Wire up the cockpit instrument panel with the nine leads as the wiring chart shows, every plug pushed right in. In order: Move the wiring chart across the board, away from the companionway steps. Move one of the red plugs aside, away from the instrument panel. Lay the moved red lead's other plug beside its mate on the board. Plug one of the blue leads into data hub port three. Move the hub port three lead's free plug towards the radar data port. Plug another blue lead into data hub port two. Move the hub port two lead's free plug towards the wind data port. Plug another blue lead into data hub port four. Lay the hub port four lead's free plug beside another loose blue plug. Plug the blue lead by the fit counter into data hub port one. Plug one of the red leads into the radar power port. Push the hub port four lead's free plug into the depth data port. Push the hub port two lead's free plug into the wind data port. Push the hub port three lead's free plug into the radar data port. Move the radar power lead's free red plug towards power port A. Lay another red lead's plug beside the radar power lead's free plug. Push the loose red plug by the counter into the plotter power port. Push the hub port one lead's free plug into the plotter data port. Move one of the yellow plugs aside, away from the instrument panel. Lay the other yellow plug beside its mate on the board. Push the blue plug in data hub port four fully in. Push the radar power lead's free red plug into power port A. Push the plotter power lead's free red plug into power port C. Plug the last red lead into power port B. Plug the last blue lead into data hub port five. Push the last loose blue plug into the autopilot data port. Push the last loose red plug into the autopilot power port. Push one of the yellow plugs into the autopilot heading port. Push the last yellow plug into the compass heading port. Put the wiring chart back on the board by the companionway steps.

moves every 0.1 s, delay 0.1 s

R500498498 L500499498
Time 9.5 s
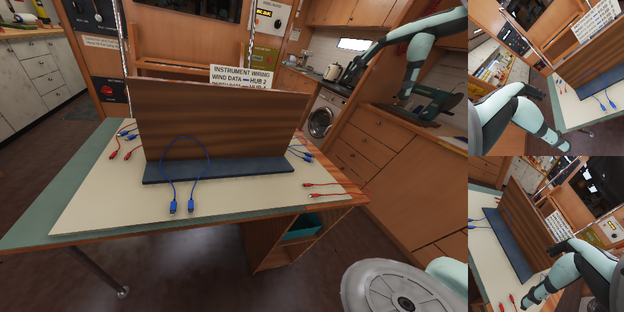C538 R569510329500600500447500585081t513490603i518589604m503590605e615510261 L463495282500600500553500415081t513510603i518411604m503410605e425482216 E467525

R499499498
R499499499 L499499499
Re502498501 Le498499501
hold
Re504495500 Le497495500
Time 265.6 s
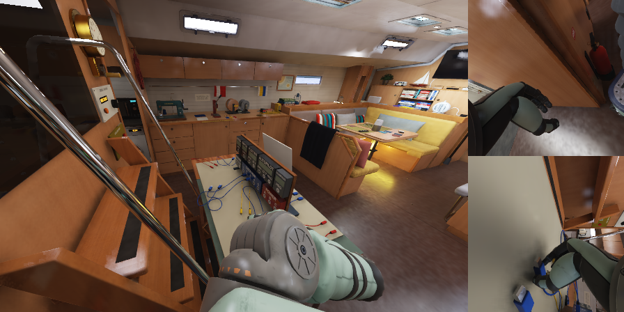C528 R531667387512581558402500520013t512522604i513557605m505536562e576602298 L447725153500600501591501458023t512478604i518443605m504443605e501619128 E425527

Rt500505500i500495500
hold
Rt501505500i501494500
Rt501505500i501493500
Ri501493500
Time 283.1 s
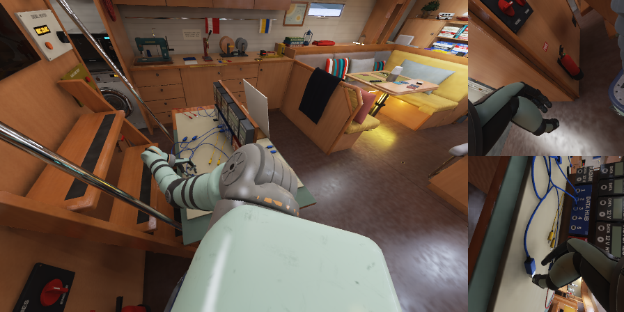C545 R454656374557574464554500584012t513522605i513557606m505537562e464605315 L445719158500600501589500455023t512478604i518443605m504443605e499613130 E427544

R501509501
R501506500
R501503500
hold
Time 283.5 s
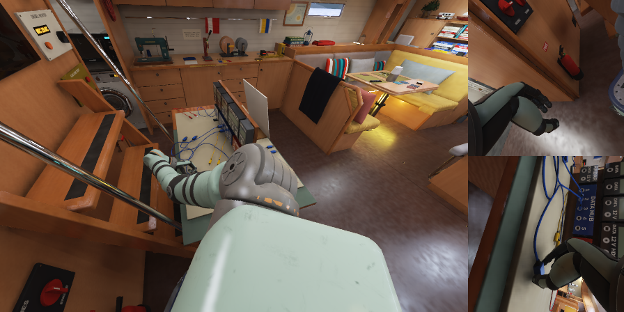C545 R454660375557574464554500584012t513522605i513557606m505537562e465604318 L445719157500600501589500455023t512478604i518443605m504443605e499613130 E427544

Ri500500499
Rt500503499i500495499
Rt500506500i500493500
Ri500495500
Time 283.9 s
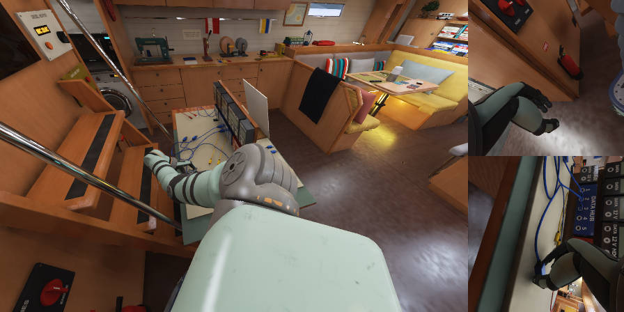C545 R454661375557574464554500584011t512523604i513555605m505537562e465604318 L445719158500600501589500455023t512478604i518443605m504443605e498613130 E427544

Ri501494500
Rt500505500i501492499
Rt500501499
Rt501505499i501493498
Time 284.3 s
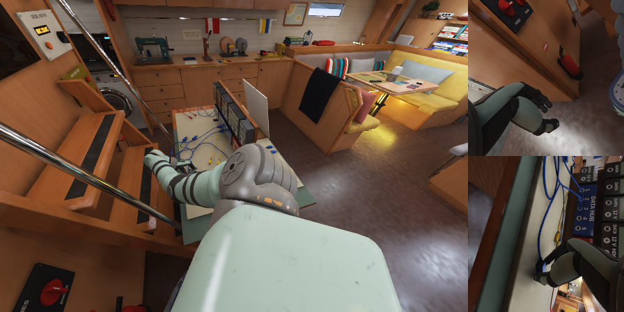C545 R454661375557574465554500584006t512527605i513553606m505537562e465604318 L445719158500600501589500455023t512478604i518443605m504443605e498613130 E427544

Rt501511496i502487495m500500498
Rt502517494i503482493m500500497
Rt502517494i503482493
Ri503482493m500500497
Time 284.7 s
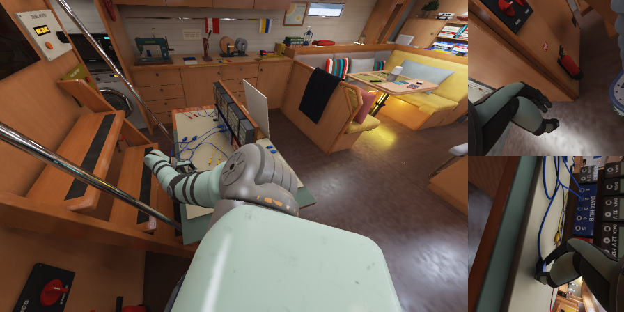C545 R454661375557574465554499584003t513528604i513552606m505537560e465604318 L445719158500600501589500455023t512478604i518443605m504443605e498613130 E427544

hold
Rm500500497
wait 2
R500497499m500500498
R500493499
R500487500t502514495i503484494m500500498
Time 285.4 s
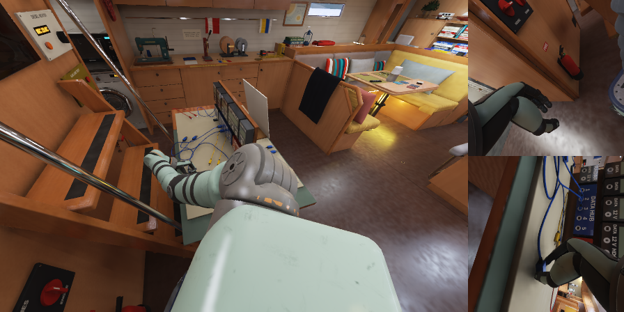C545 R454660375557574464554500584003t513528604i513551606m505537556e465604318 L445719157500600501589500455023t512478604i518443605m504443605e498613130 E427544

R501483500t501509497i502489496m500500498
R501484500t501508498i502490497
R501486500t501511497i502489497m500501498
R501491500t501510497i501491497
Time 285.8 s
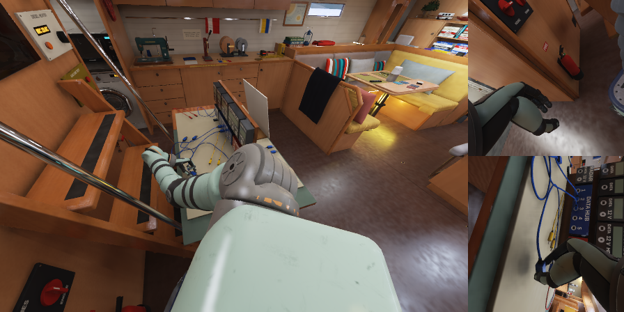C545 R454655375556575464553500584004t513527604i513551606m505537554e464605315 L445719157500600501589500455023t512478604i518443605m504443605e499613130 E427544

Rt501509497
Ri501491497
Rm500500501
Rt501509498
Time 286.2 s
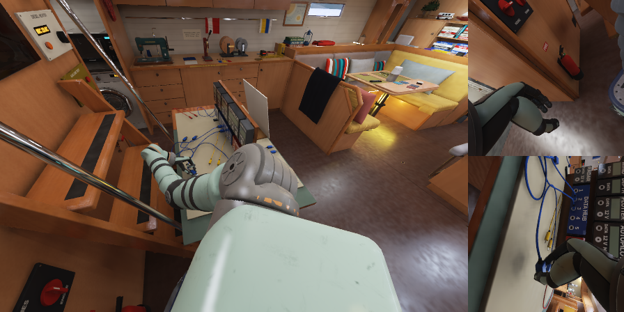C545 R454653375556574464554500584005t513527604i513551606m505538553e464605314 L445719157500600501589500455023t512478604i518443605m504443605e499613130 E427544

hold
R501498500500499500500
R501492504500497500500
R502485509500494500500
